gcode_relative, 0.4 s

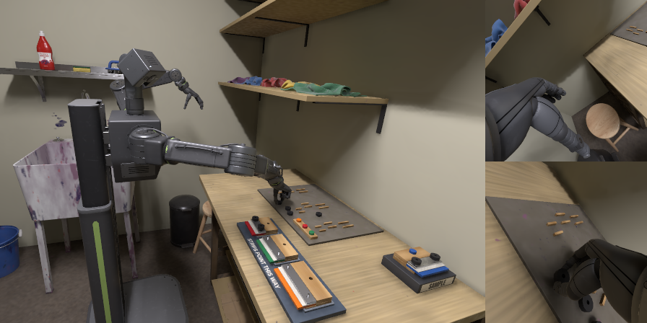R 636 -159 24, 0 0 -100, 96 29 0, 10, tips 13 23 104, 14 54 105, 6 37 60, -8 34 53, -17 33 48. L 378 449 372, 0 0 -100, -100 0 0, 81, tips 13 10 103, 18 -89 104, 3 -90 105, -11 -90 102, -24 -88 86. Base. Camera 27 -1065 559, 39 87 -31, 92 -40 6

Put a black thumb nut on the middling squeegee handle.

T1 G91 G1 X0.0 Y0.2 Z8.8 A0.0 B0.0 C0.0 S0.0
T1 M100 (thumb) 0.0 1.3 -0.3
T1 M100 (index) -0.4 -1.4 -0.6
T1 M100 (middle) -0.1 0.1 -1.6
T1 M100 (ring) -0.1 -0.1 -1.5
T1 M100 (little) -0.4 0.1 -2.3
